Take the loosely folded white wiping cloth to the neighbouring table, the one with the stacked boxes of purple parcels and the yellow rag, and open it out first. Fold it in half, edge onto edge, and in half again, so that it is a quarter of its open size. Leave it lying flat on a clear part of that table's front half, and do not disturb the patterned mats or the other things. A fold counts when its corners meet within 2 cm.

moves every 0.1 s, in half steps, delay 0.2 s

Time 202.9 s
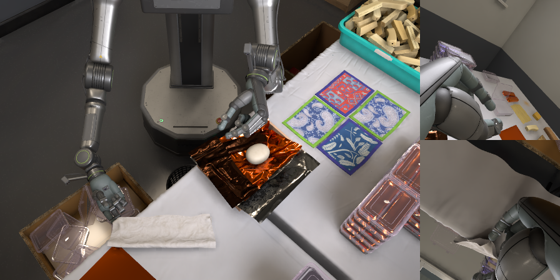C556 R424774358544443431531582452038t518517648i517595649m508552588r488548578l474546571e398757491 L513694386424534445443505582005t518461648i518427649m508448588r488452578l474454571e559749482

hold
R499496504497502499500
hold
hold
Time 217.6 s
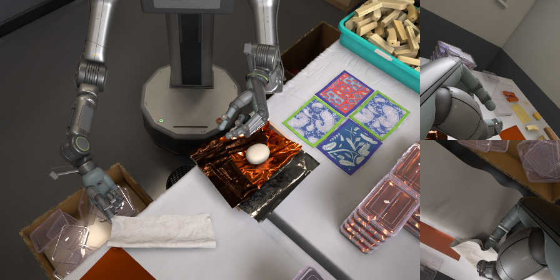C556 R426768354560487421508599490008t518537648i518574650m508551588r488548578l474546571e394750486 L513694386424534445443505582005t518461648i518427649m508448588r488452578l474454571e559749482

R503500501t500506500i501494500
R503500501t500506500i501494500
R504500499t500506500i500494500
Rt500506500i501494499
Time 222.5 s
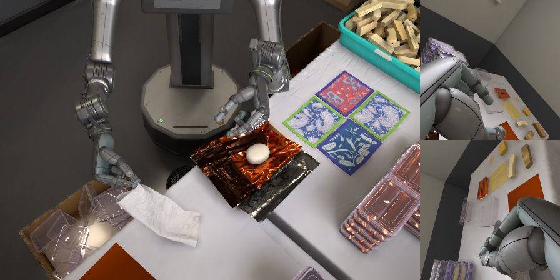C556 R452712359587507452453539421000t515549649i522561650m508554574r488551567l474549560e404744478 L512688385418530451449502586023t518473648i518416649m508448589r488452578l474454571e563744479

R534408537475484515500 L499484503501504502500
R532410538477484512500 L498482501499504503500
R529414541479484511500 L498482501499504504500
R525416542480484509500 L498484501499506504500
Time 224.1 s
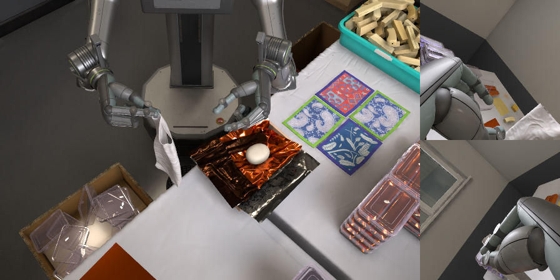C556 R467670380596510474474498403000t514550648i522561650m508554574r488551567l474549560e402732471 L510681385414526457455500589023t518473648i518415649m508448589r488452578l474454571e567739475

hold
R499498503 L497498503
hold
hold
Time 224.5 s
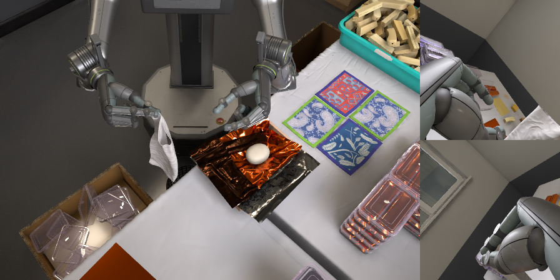C556 R467670380596510474474498403000t514550648i522561650m508554574r488551567l474549560e402732471 L510681385414526457455500589023t518473648i518415649m508448589r488452578l474454571e567739475

R499498503
R499498503
hold
hold
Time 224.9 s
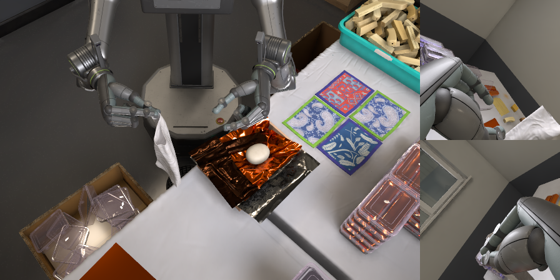C556 R467670380596510474474498403000t514550648i522561650m508554574r488551567l474549560e402732471 L510681385414526457455500589023t518473648i518415649m508448589r488452578l474454571e567739475

hold
hold
hold
hold
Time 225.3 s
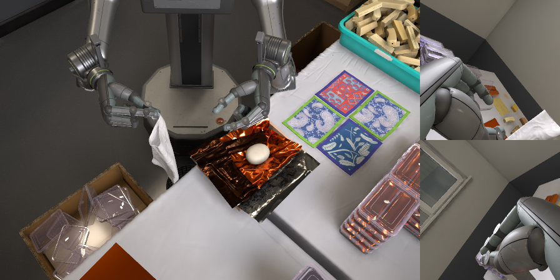C556 R467670380596510474474498403000t514550648i522561650m508554574r488551567l474549560e402732471 L510681385414526457455500589023t518473648i518415649m508448589r488452578l474454571e567739475

hold
hold
hold
hold
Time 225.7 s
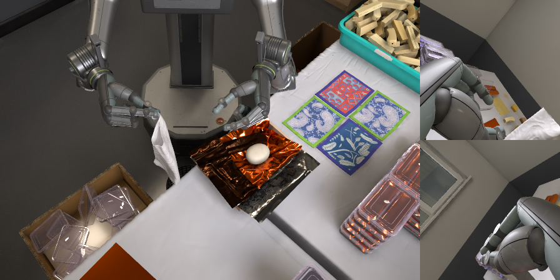C556 R467670380596510474474498403000t514550648i522561650m508554574r488551567l474549560e402732471 L510681385414526457455500589023t518473648i518415649m508448589r488452578l474454571e567739475

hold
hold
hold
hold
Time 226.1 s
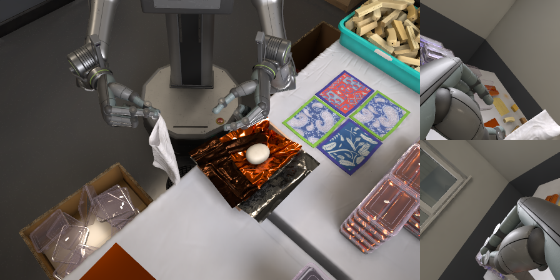C556 R467670380596510474474498403000t514550648i522561650m508554574r488551567l474549560e402732471 L510681385414526457455500589023t518473648i518415649m508448589r488452578l474454571e567739475

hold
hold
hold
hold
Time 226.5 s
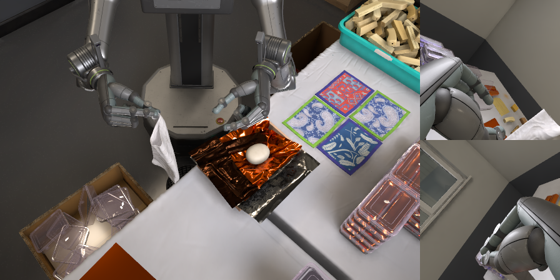C556 R467670380596510474474498403000t514550648i522561650m508554574r488551567l474549560e402732471 L510681385414526457455500589023t518473648i518415649m508448589r488452578l474454571e567739475

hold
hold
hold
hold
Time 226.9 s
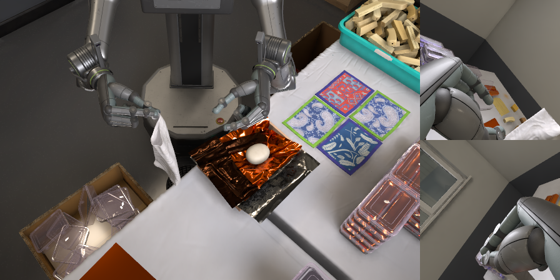C556 R467670380596510474474498403000t514550648i522561650m508554574r488551567l474549560e402732471 L510681385414526457455500589023t518473648i518415649m508448589r488452578l474454571e567739475

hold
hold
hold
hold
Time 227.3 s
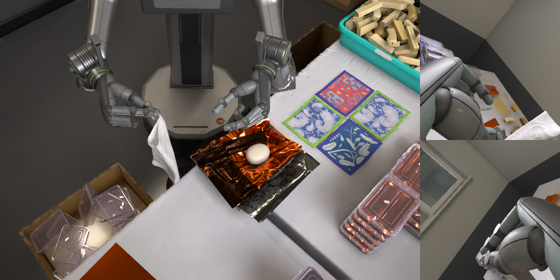C556 R467670380596510474474498403000t514550648i522561650m508554574r488551567l474549560e402732471 L510681385414526457455500589023t518473648i518415649m508448589r488452578l474454571e567739475

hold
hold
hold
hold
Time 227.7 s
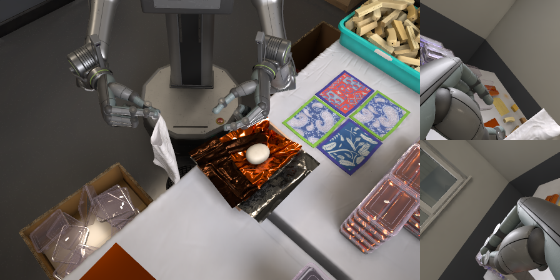C556 R467670380596510474474498403000t514550648i522561650m508554574r488551567l474549560e402732471 L510681385414526457455500589023t518473648i518415649m508448589r488452578l474454571e567739475

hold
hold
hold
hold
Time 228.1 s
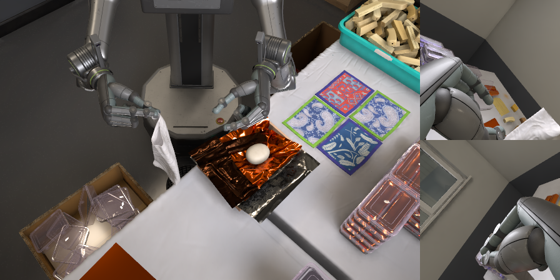C556 R467670380596510474474498403000t514550648i522561650m508554574r488551567l474549560e402732471 L510681385414526457455500589023t518473648i518415649m508448589r488452578l474454571e567739475

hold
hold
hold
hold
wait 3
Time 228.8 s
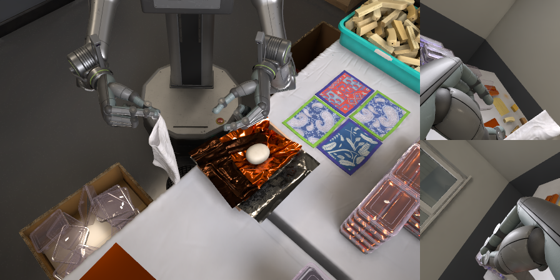C556 R467670380596510474474498403000t514550648i522561650m508554574r488551567l474549560e402732471 L510681385414526457455500589023t518473648i518415649m508448589r488452578l474454571e567739475

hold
R501498502501500502500
R500496500499498511500
R499494498501494521500
R501492496499490530500
R501494496500488532500
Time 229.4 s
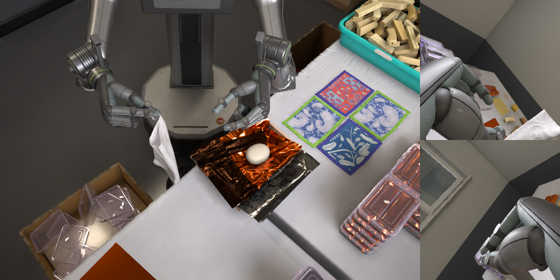C556 R467670380596513475475497403000t514550648i522561650m508554574r488551567l474549560e402732471 L510681385414526457455500589023t518473648i518415649m508448589r488452578l474454571e567739475

R501494496501488534500
R501494496501490534500
R501494496501488534500
R501494497501488534500
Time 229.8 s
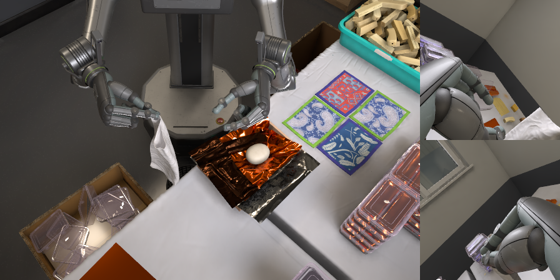C556 R467670379594529481482494402000t514550648i522561650m508554574r488551567l474549560e400724467 L510681385414526457455500589023t518473648i518415649m508448589r488452578l474454571e567739475

R501496496501488534500
R503494497499488534500
R503496497499488534500
R503496497500488532500
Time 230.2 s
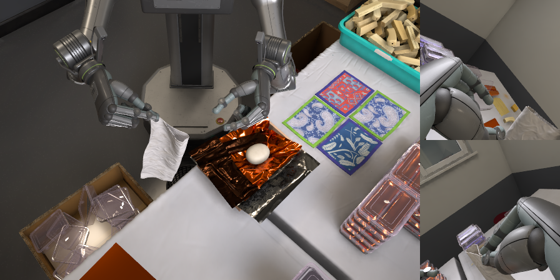C556 R467671378588546487490491401000t514550648i522561650m508554574r488551567l474549560e401716463 L510681385414526457455500589023t518473648i518415649m508448589r488452578l474454571e567739475

R503496497500490532500
R503496497501490529500
R502496499501492521500
hold
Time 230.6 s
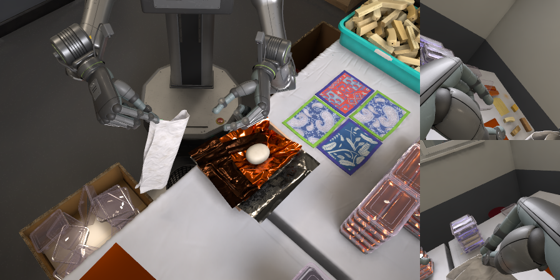C556 R467671378579561492498490401000t514550648i522561650m508554574r488551567l474549560e403708460 L510681385414526457455500589023t518473648i518415649m508448589r488452578l474454571e567739475

hold
R499498503499500503500
hold
R501496502
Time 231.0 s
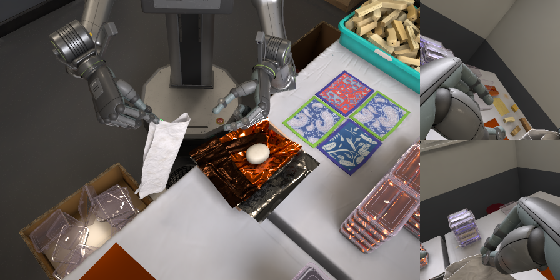C556 R467672377574567495502490400000t514550648i522561650m508554574r488551567l474549560e405703459 L510681385414526457455500589023t518473648i518415649m508448589r488452578l474454571e567739475

hold
hold
hold
hold
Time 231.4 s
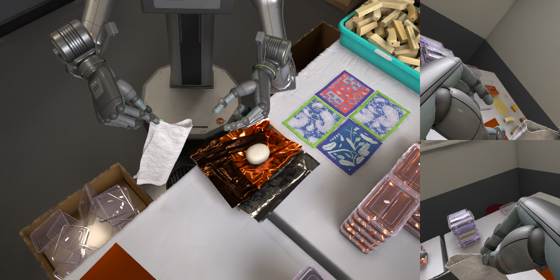C556 R467671377574567494501490401000t514550648i522561650m508554574r488551567l474549560e405703459 L510681385414526457455500589023t518473648i518415649m508448589r488452578l474454571e567739475

hold
hold
hold
hold
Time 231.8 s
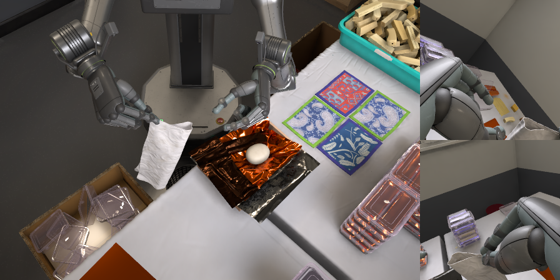C556 R467671377574567494501490401000t514550648i522561650m508554574r488551567l474549560e405703459 L510681385414526457455500589023t518473648i518415649m508448589r488452578l474454571e567739475

hold
hold
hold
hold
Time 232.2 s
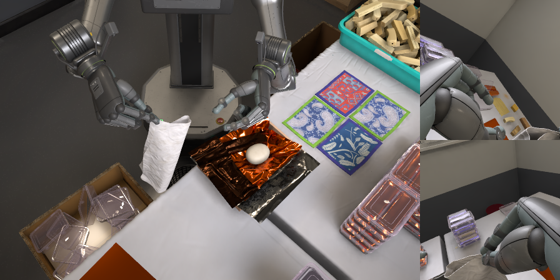C556 R467671377574567494501490401000t514550648i522561650m508554574r488551567l474549560e405703459 L510681385414526457455500589023t518473648i518415649m508448589r488452578l474454571e567739475

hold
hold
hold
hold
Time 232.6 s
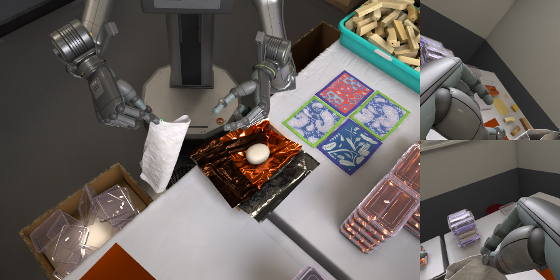C556 R467671377574567494501490401000t514550648i522561650m508554574r488551567l474549560e405703459 L510681385414526457455500589023t518473648i518415649m508448589r488452578l474454571e567739475

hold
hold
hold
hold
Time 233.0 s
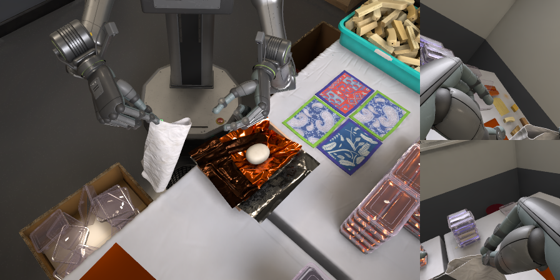C556 R467671377574567494501490401000t514550648i522561650m508554574r488551567l474549560e405703459 L510681385414526457455500589023t518473648i518415649m508448589r488452578l474454571e567739475

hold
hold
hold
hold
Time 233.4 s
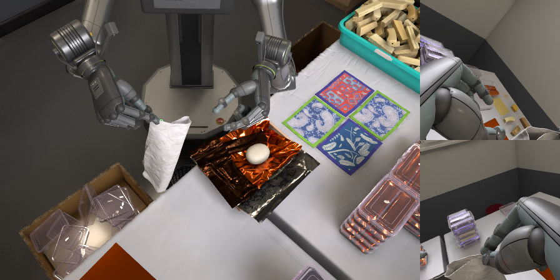C556 R467671377574567494501490401000t514550648i522561650m508554574r488551567l474549560e405703459 L510681385414526457455500589023t518473648i518415649m508448589r488452578l474454571e567739475

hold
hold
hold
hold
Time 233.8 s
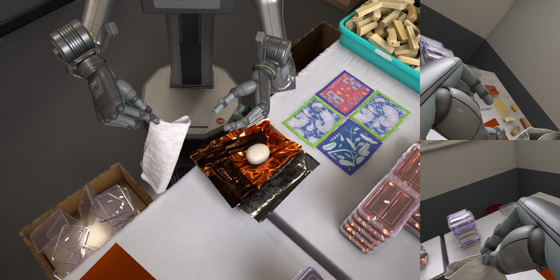C556 R467671377574567494501490401000t514550648i522561650m508554574r488551567l474549560e405703459 L510681385414526457455500589023t518473648i518415649m508448589r488452578l474454571e567739475

L472490503501508496500t500501500i500499500
L444484502501516491500
L422480499502520489500i500499500
L418484496504520486500t500501500
L424492494506518485500
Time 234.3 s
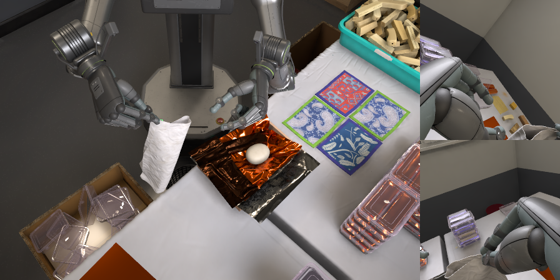C556 R467671377574567494501490401000t514550648i522561650m508554574r488551567l474549560e405703459 L507680386413528460458501591024t518474648i518415649m508448589r488452578l474454571e565737474

L432500491506516485500
L439510489508514485500
L446512489508512487500
L461510492507508489500
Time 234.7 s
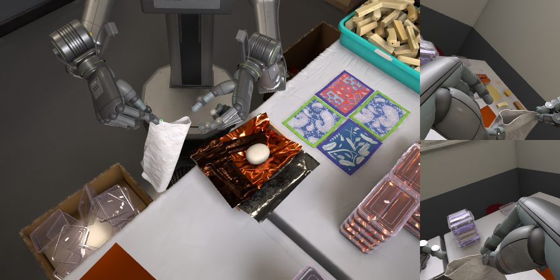C556 R467671377574567494501490401000t514550648i522561650m508554574r488551567l474549560e405703459 L494679385412536470468501595025t518474648i518414649m508448589r488452578l474454571e556732469

hold
L494500500501502497500
L499498503
hold
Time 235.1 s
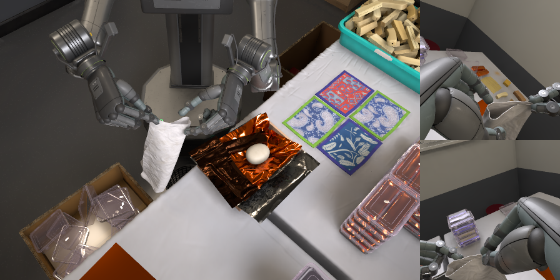C556 R467671377574567494501490401000t514550648i522561650m508554574r488551567l474549560e405703459 L487682383413542477474499596025t518474648i518414649m508448589r488452578l474454571e550728467

hold
Lt500497500i499504500
Lt500495500i499505500
Li500506500
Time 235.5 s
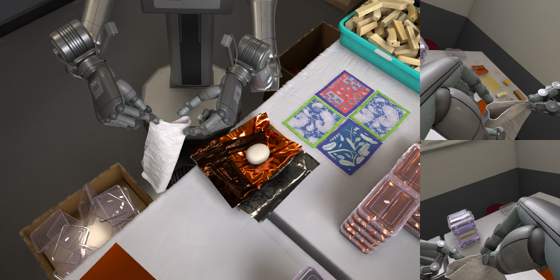C556 R467671377574567494501490401000t514550648i522561650m508554574r488551567l474549560e405703459 L487682383413543477474499597025t518474648i518414649m508448589r488452578l474454571e550728467

Lt500496500i500506500
Lt500496500i500506500
Lt500496500i500506500
Lt500496500i501506500
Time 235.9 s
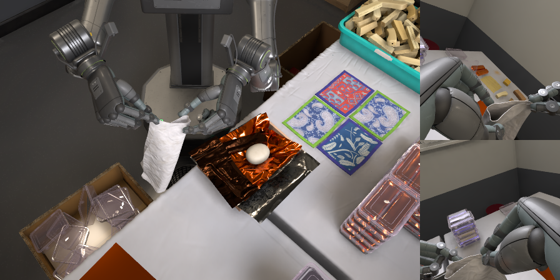C556 R467671377574567494501490401000t514550648i522561650m508554574r488551567l474549560e405703459 L487682383413543477474499597016t518469648i518421650m508449588r488452578l474454571e550728467

Lt500496500i501506500
Lt500496500i501506500
Lt500496500i501506500
Lt500496500i501506500
